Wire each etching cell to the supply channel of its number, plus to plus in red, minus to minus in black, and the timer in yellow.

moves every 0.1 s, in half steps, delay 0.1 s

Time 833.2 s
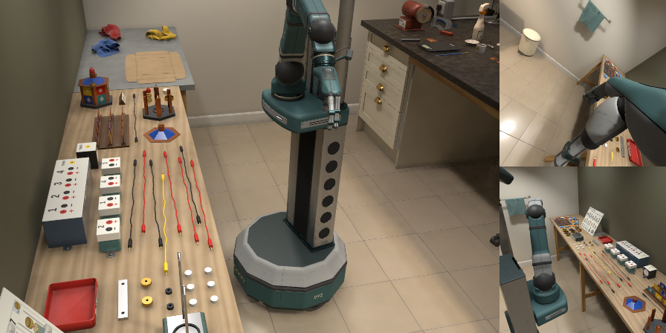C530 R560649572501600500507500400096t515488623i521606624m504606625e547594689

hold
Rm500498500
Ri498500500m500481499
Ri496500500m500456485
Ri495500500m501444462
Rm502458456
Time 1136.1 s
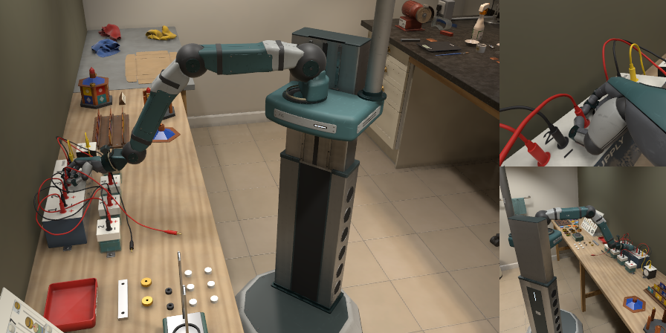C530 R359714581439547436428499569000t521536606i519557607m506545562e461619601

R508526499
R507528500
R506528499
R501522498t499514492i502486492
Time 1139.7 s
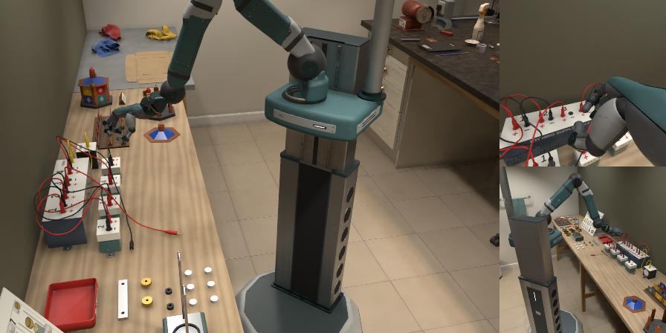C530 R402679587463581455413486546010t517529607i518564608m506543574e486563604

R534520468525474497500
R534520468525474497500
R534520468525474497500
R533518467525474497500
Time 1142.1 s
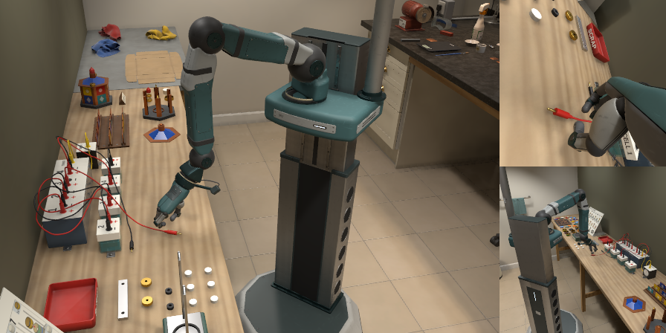C530 R441733555477595520436500424010t517529607i518564608m506543574e475594572

hold
R500500500
hold
hold
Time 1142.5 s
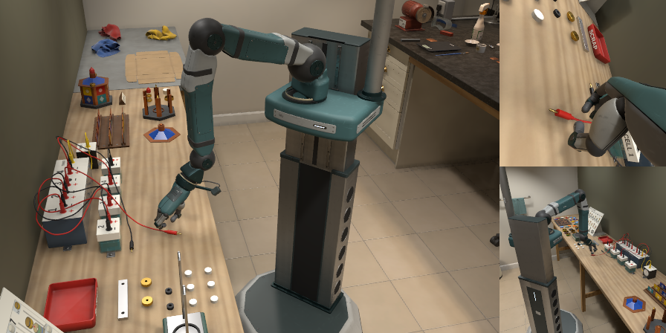C530 R441733555477595520435500424010t517529607i518564608m506543574e475594572

R498502499
R498502499
hold
hold
R505514496500498500500t500498500i500503500
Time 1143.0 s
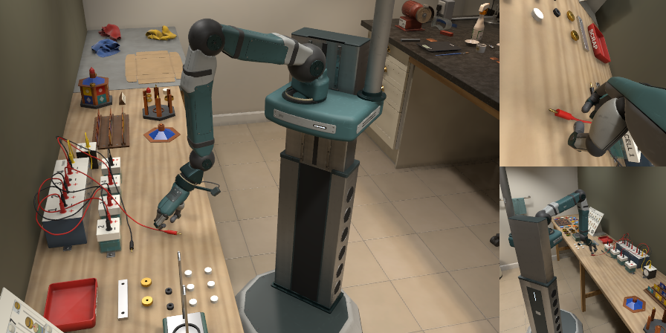C530 R441733555477595520435500424010t517529607i518564608m506543574e475594572

R509530492500496500500
R507534490502496501500
R504528495
R504522498
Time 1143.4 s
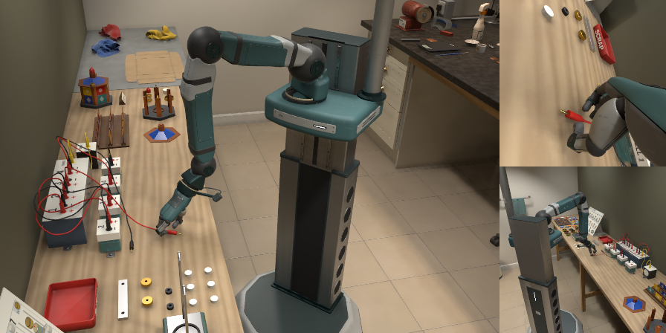C530 R442740554476595520437500422013t517527607i518567608m506543574e474600570

R501518498500500500500
R501512498
Ri499500501
Rt501505500i500496501
Rt501505500
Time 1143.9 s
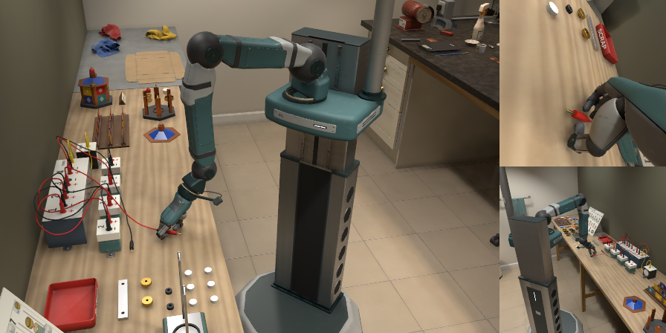C530 R442741554476595519437500422013t517527606i517566607m506543574e474602570

hold
Ri500496501
Ri500496501
Rt500498500
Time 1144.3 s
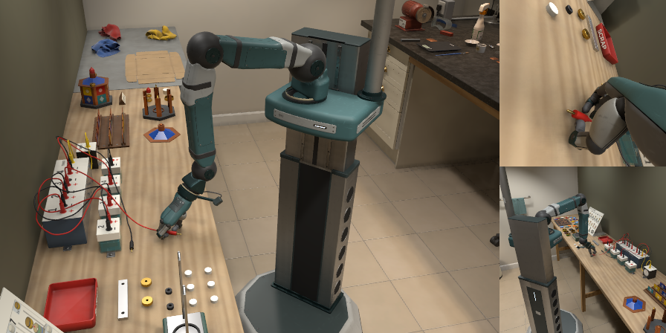C530 R442741553476595519437500422006t517532606i518562607m506543574e474602570

Rt500496500i500496501
R502506504
Ri500496501
Ri500496501
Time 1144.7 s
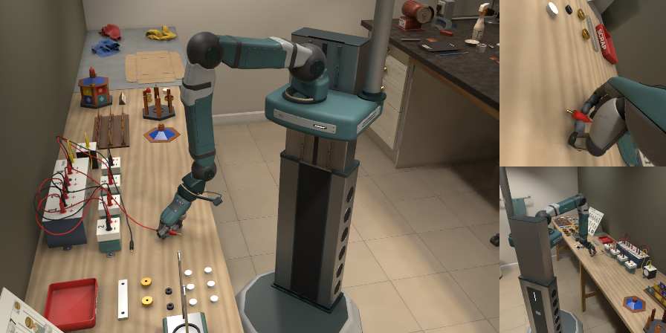C530 R442741553476595519437499422008t517529606i518559607m506543574e474602570

Ri500496501
Ri500496501
Ri500496501
Ri500496501
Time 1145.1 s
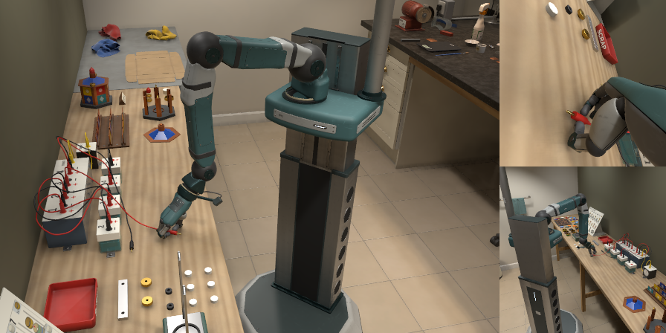C530 R442741553475595519437499422006t517528606i519556607m506543574e474602570

Ri500496501
Rt500504499i500497499
Rt501514494i502490493m500500497
Rt502522489i504483487
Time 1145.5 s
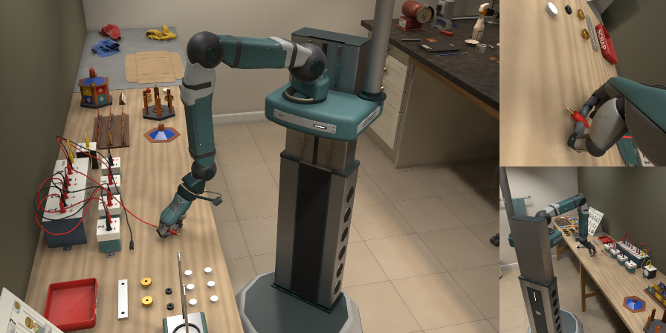C530 R442741553476595519437499422004t517530606i519553607m506543574e474602570

Rt503521489i505481485m500500497
Rt503521489i505478484m500500497
Rt503520489i505478484m500500497
Rm500500497
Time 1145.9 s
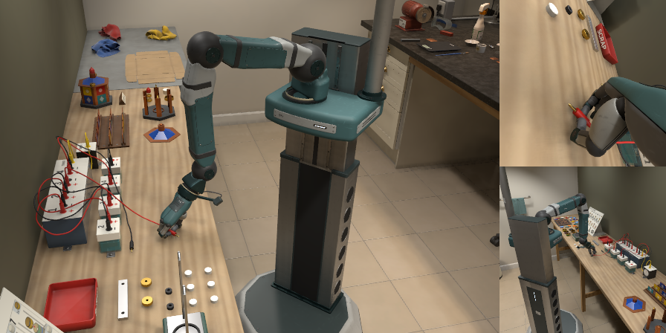C530 R442741553476595519437500422000t518535605i519554607m506544570e474602570

Rm500500497
R499508504498504496500t502516491i504480486m500500497
R498508503493516490500t502512494i504483489m500500497
R498506503486524485500t501508496i503486492m500500497
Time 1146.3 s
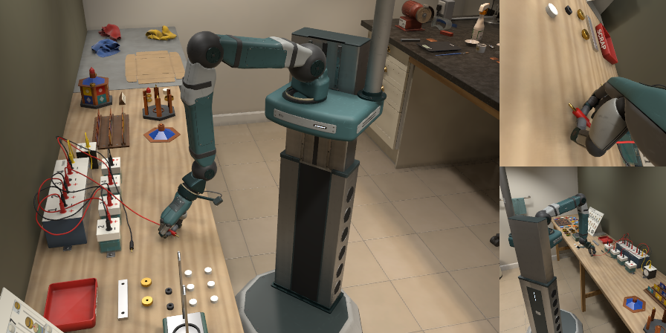C530 R443741553478596518435499424000t518535605i519555608m507544566e474601570

R496506502485528484500t501506497i502488493
R495506504484530485500t500505498i502489494m500501498
R495506504484530485500t500504498i502490494
R496506502482530487500t500503498i501491495m500501499
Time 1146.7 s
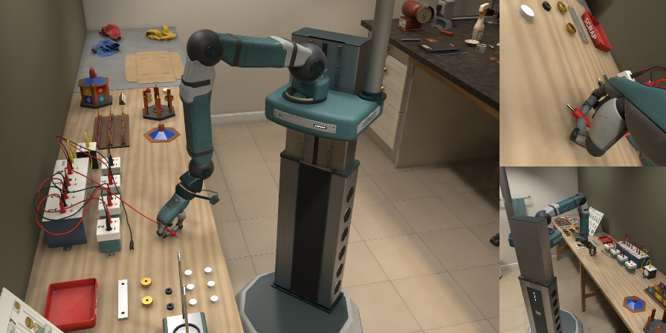C530 R443741553491599510421499439000t518534606i520554608m507544563e473601571

R496506502483530490500
R496504502483530490500t501502498i500492495
R496504502483530490500
R496504502482530491500t501502499
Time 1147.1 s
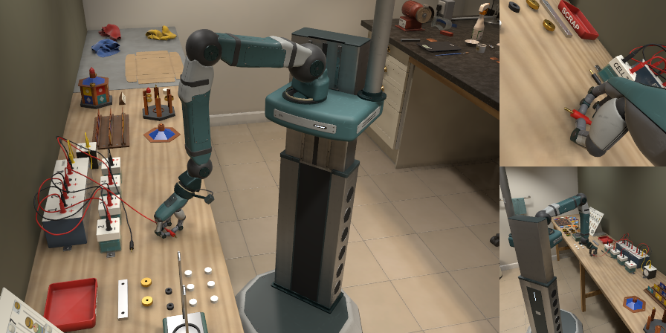C530 R443742553501600498410500457000t517534606i521554608m507545563e472601573

R497504500480530493500
R499504502478530493500i500492496
R499504502476530495500
R499504502478530496500
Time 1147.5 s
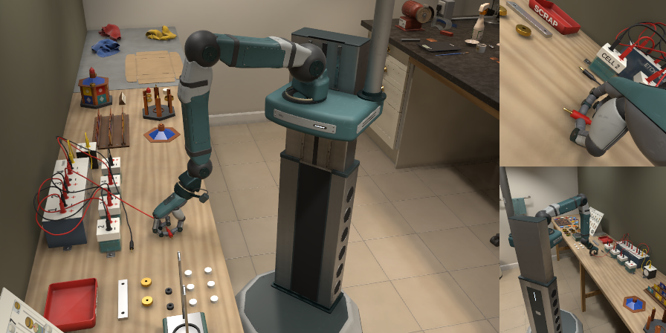C530 R442742552504598483403500477001t518534606i521555608m507545563e472603573

R499504502478528496500
R499504502477528497500
R499504502476528499500
R499504502478524499500
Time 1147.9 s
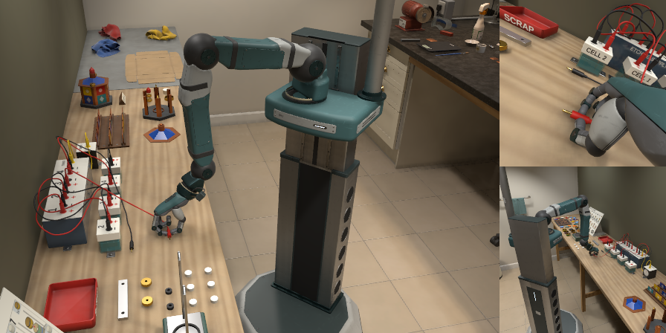C530 R442742552501594466400500497001t518534606i521555608m507545563e471606574

hold
hold
hold
R500490500t501504497i500489493m500500501
